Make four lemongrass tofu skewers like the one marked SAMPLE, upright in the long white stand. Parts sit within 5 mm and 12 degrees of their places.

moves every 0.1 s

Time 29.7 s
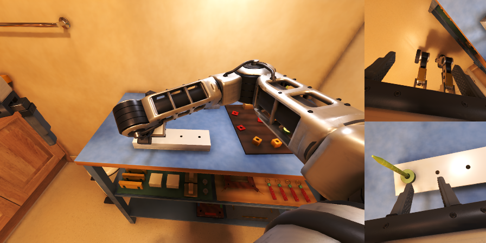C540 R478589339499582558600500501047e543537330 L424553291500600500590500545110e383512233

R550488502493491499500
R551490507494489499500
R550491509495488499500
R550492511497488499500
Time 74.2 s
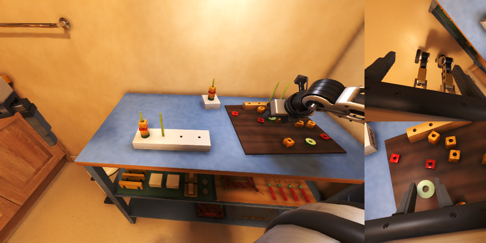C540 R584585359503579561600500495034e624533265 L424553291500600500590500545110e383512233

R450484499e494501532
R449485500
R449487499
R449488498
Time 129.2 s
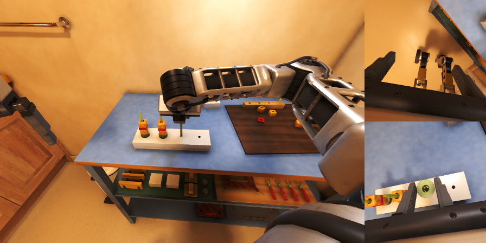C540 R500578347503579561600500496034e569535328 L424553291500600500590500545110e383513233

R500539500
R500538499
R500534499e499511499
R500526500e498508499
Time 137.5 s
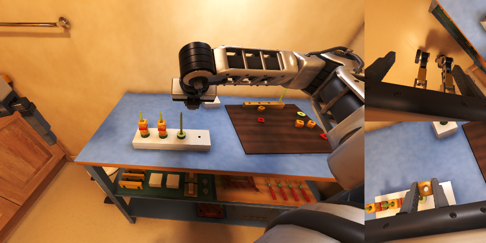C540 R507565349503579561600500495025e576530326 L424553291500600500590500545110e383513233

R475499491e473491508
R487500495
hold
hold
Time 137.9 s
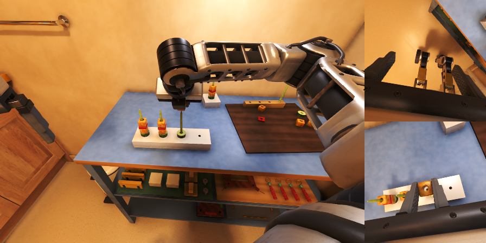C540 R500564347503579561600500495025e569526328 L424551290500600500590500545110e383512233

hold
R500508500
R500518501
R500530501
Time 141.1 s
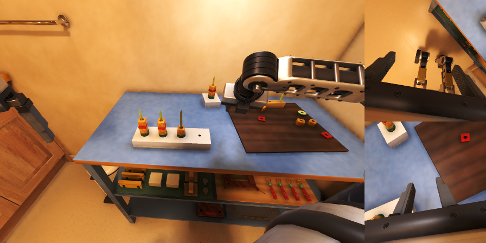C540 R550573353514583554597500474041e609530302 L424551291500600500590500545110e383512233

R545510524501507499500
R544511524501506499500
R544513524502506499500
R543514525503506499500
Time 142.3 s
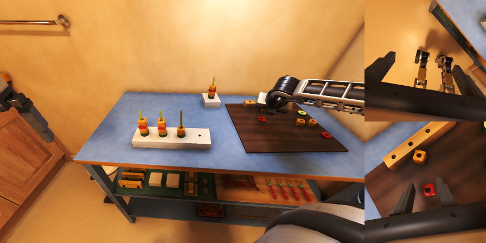C540 R593594378526579556591500459041e617532289 L424551291500600500590500545110e383512233

hold
hold
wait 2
R500509501500498500495
R500518501500497500500
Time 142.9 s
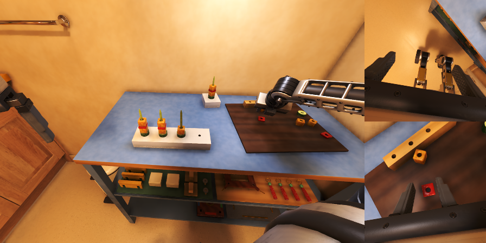C540 R592595378525579556591500460041e617532289 L424551291500600500590500545110e383512233

R501520500500498500500
R500517500
R500510500
hold
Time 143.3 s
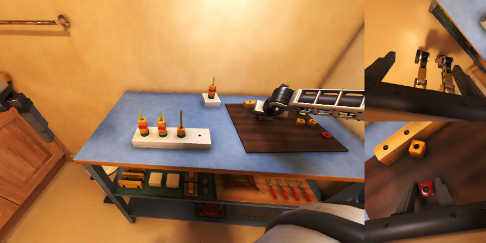C540 R593602378524579557592500461036e616532291 L424551291500600500590500545110e383512233

hold
R500500500500500500497
R500500500
R500500500500500500497
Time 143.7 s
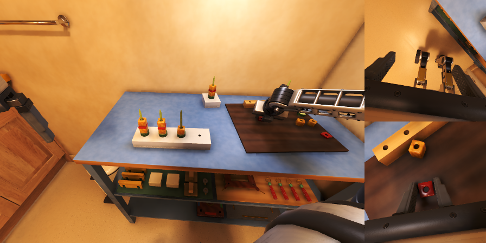C540 R593602378524579557592500461033e616532291 L424551291500600500590500545110e383512233

hold
R500500500500500500497
hold
R499498499
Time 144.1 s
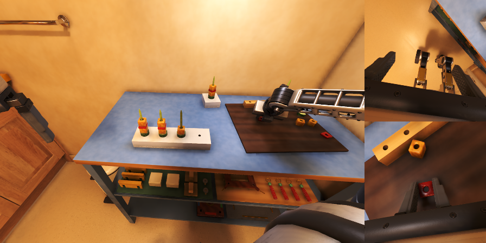C540 R593602378524579557592500461027e616532291 L424551291500600500590500545110e383512233

R494490498
R487480496
R475474492500499500500
R463471488500497500500
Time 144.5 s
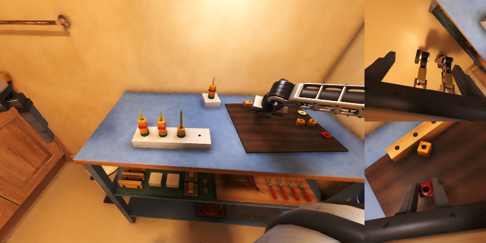C540 R586595376524579557592500462027e617532290 L424551291500600500590500545110e383512233

R457472486500495500500
R455474486500495500500
R454476486500494500500
R453477485500493500500
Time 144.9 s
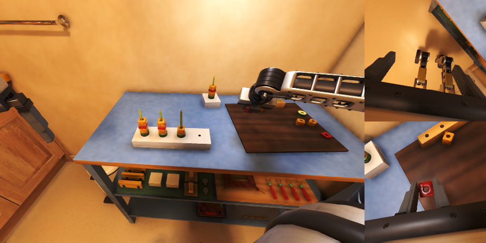C540 R567583369519579559595500470027e614532294 L424551291500600500590500545110e383512233

R453479484500493500500e486497522
R452480485500493500500e483494525 Le500497500
R451481485499493501500
R451482484499493500500
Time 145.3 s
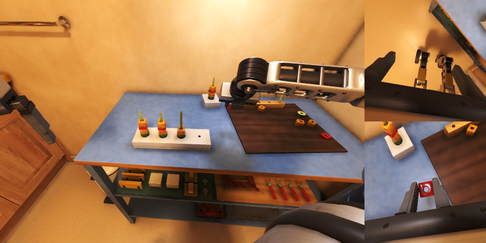C540 R545574362512579560598500480027e607531305 L424552291500600500590500545110e383512233

R451483484500493500500
R451484484500494500500e468493529
R450486484500494500500e463491529
R450488484500494500500e458491527
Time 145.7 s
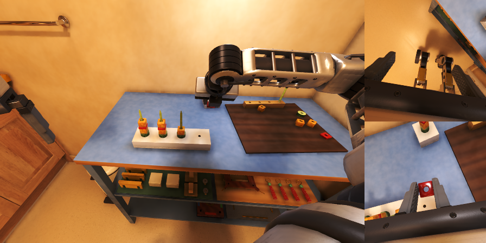C540 R523567355506579561600500490027e592528318 L424551291500600500590500545110e383512233

R451490484500495500500e456491524
R454493484500497501500
R463499487
R475502492500499500500
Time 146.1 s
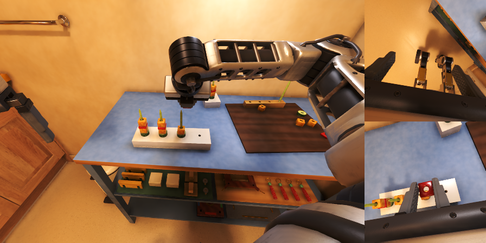C540 R504563348503579562600500495027e573525327 L424551291500600500590500545110e383512233

R487502496
hold
hold
hold
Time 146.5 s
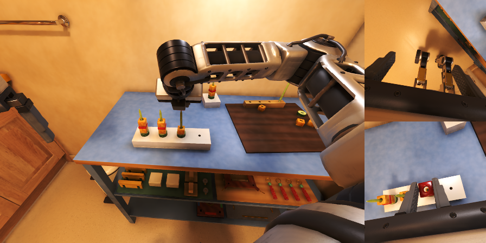C540 R500564347503579562600500495027e569525328 L424551291500600500590500545110e383512233

R500506501
R500514501
R500524500
R500531500
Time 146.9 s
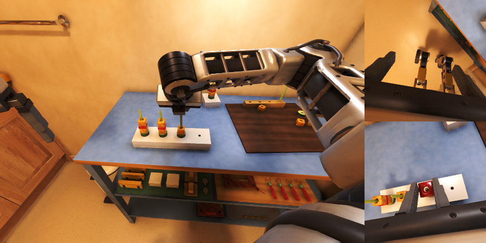C540 R500570347503579562600500496027e569528328 L424551291500600500590500545110e383512233

R500534500
R500533500
R500525500
R500516500
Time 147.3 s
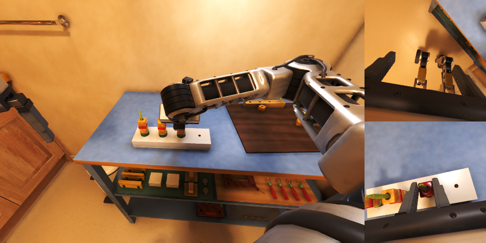C540 R500583347503579562600500496027e569535328 L424551291500600500590500545110e383512233

R500508500
hold
R500500500
hold
R500500500499500500515
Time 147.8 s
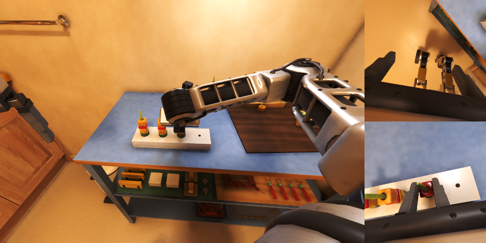C540 R500586347503579561600500496027e569536328 L424551291500600500590500545110e383512233

hold
hold
hold
R500499498
R500495489501500500500e497495501
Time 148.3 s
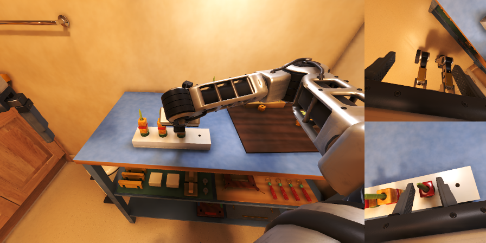C540 R500586347503579561600500496042e569536328 L424551291500600500590500545110e383512233

R500490480
R508485475500501500500
R520484476500502500500
R535491492500503500500
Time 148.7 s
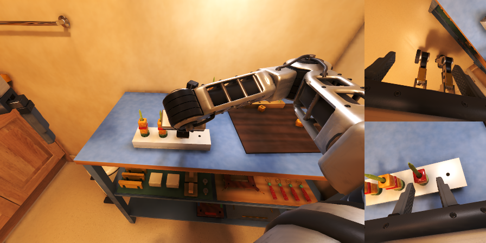C540 R504580337503579562600500494042e570534328 L424552291500600500590500545110e383512233

R545500509500504500500
R549506517500504500500
R548508519499504500500
R548509518500505499500
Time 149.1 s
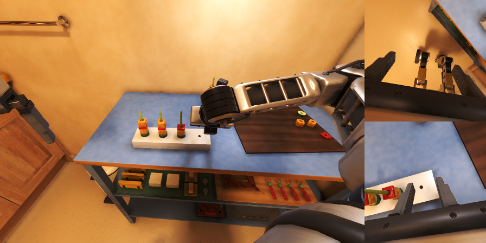C540 R525582343507579561599501488042e593534317 L424552291500600500590500545110e383512233

R549508516500505499500
R550506513500505500500
R551505511500505500500
R551505510500505500500
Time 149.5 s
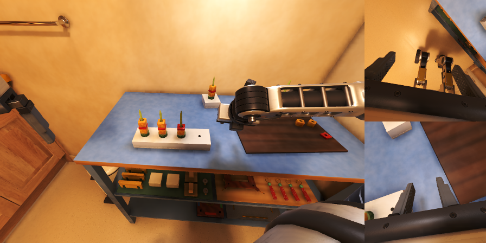C540 R547585349512579560598500481042e611533300 L424551291500600500590500545110e383512233

R551505509500506500500
R552506508500506500500e521496460
R552506507500505500500e517498461
R551506507500505500500e514499464
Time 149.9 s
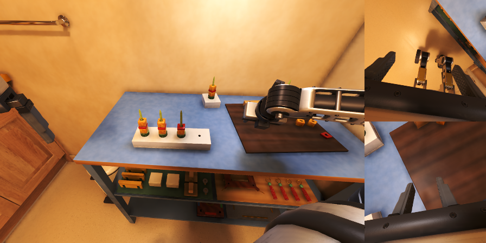C540 R570587353517579559596500473042e620531281 L424551290500600500590500545110e383512233

R551505507500505500500
R551504508500505500500
R551502509500505500500
R551501511500505499500
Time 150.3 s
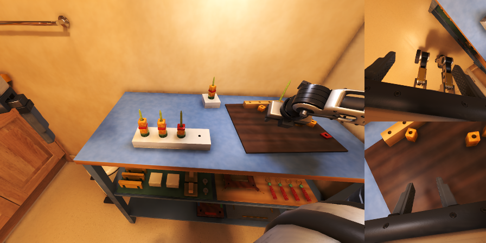C540 R593589357521579557594500465042e623529269 L424551291500600500590500545110e383512233

R551501512500505499500e502502489
R549501514500504500500
R549503516500504500500
R546505518
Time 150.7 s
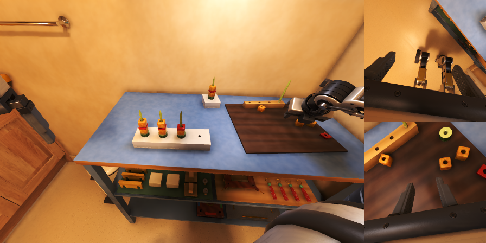C540 R616590363525579556591500459042e624530266 L424552291500600500590500545110e383512233

R541507518501501500500
R532509514
R521510509
R510506505
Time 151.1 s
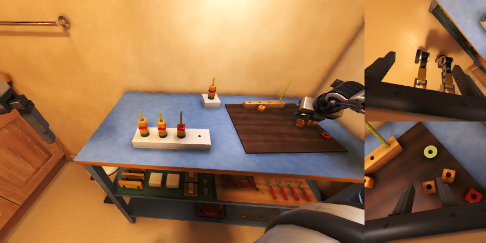C540 R630594370525579556591500458042e623530270 L424552291500600500590500545110e383512233

hold
hold
hold
hold
R499510497500503500489
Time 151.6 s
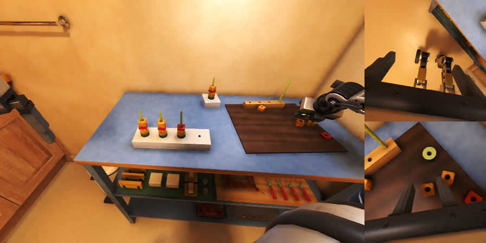C540 R631594370525579556591500458042e623530271 L424552291500600500590500545110e383512233

R499519495500505500500
R500519499
R502513504
R502507504
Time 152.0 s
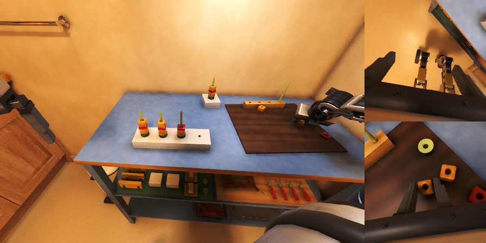C540 R631602370528579555589500454031e622530274 L424552291500600500590500545110e383512233

hold
hold
hold
R500500500500500500497
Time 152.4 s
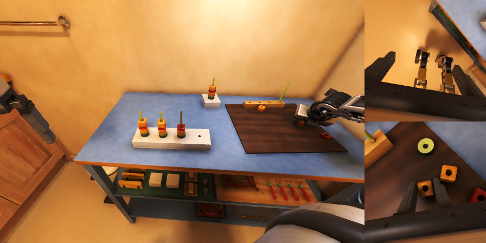C540 R631602370528579555589500454030e622530274 L424552291500600500590500545110e383512233

R500500500500500500496
hold
R500500500500500500497
hold
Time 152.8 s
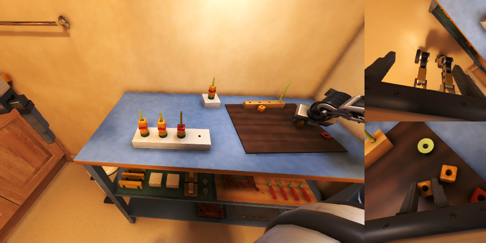C540 R631602370528579555589500454025e622530274 L424552291500600500590500545110e383512233

hold
R498494499
R493484499e502502493
R483475497e502503490
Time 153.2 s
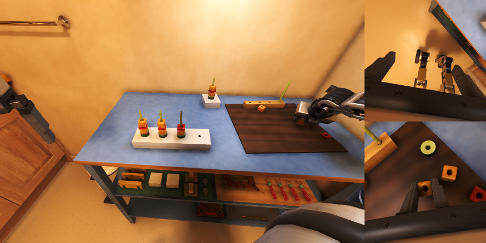C540 R629598370528579555589500454025e623530272 L424552291500600500590500545110e383512233

R470471495500499500500
R460472493500497500500
R454476493500496500500
R452479493500496500500
